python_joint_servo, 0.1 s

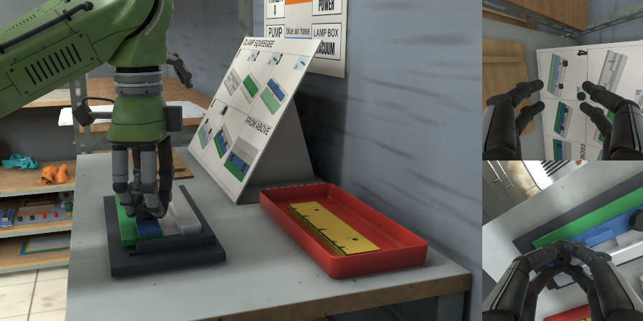R joints -5 -18 42 90 115 153 60, 424 -167 928, 0 0 -100, 48 88 0, 0, tips 20 -4 145, 18 4 146, -18 3 146, -18 -5 145. L joints 10 -24 44 99 154 89 -39, 560 278 1022, 69 12 -71, 72 -9 68, 55, tips 18 35 146, 18 -35 147, -18 -35 146, -18 35 147. Torso joints 796. Base. Camera 330 -816 1155, 32 91 -25, 94 -33 -2
right.servo_j([-0.092, -0.313, 0.739, 1.579, 2.013, 2.672, 1.040])
right.gripper.move(0.000)
right.move_thumb(0.020, -0.004, 0.145)
right.move_index(0.018, 0.004, 0.146)
right.move_middle(-0.018, 0.003, 0.146)
right.move_ring(-0.018, -0.005, 0.145)
left.servo_j([0.167, -0.417, 0.776, 1.726, 2.682, 1.557, -0.673])
left.gripper.move(0.055)
left.move_thumb(0.018, 0.035, 0.146)
left.move_index(0.018, -0.035, 0.147)
left.move_middle(-0.018, -0.035, 0.146)
left.move_ring(-0.018, 0.035, 0.147)
torso.move(0.796)
base.move(0.000, 0.000, 0.000)

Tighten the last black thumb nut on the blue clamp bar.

right.servo_j([-0.091, -0.262, 0.639, 1.655, 1.954, 2.745, 1.444])
right.move_thumb(0.019, 0.011, 0.137)
right.move_index(0.018, -0.019, 0.132)
right.move_middle(-0.018, -0.019, 0.132)
right.move_ring(-0.018, 0.016, 0.133)
left.servo_j([0.168, -0.419, 0.776, 1.729, 2.683, 1.556, -0.673])
left.move_middle(-0.018, -0.035, 0.147)
